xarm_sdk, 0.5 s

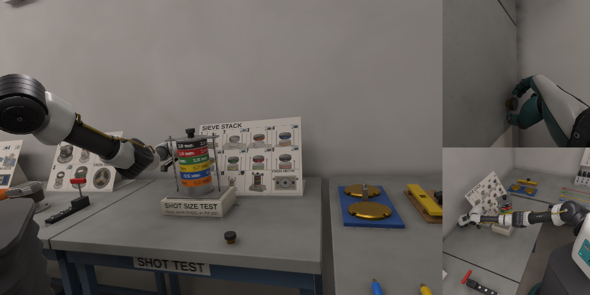R 510 -728 23, 0 -55 -83, 100 0 0, 44, tips 15 18 124, 23 76 125, 7 76 125, -10 40 67, -21 39 60. Base. Camera -701 -284 367, 89 -43 -17, -45 -89 -11
arm.set_servo_cartesian([509.7, -727.8, 23.0, -179.9, 33.6, 89.8])
arm.set_gripper_position(387)
arm.move_thumb(15.3, 17.7, 124.1)
arm.move_index(23.4, 76.4, 125.1)
arm.move_middle(6.7, 76.5, 125.0)
arm.move_ring(-9.8, 40.1, 66.6)
arm.move_little(-21.2, 38.8, 59.9)
base.move(0.0, 0.0, 0.0)

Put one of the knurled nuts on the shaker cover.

arm.set_servo_cartesian([509.9, -727.9, 23.3, -180.0, 33.7, 89.8])
arm.set_gripper_position(96)
arm.move_thumb(15.4, 31.5, 124.2)
arm.move_index(23.4, 62.3, 125.2)
arm.move_middle(6.7, 62.8, 125.0)
arm.move_ring(-9.8, 40.2, 66.7)
arm.move_little(-20.6, 38.8, 59.4)
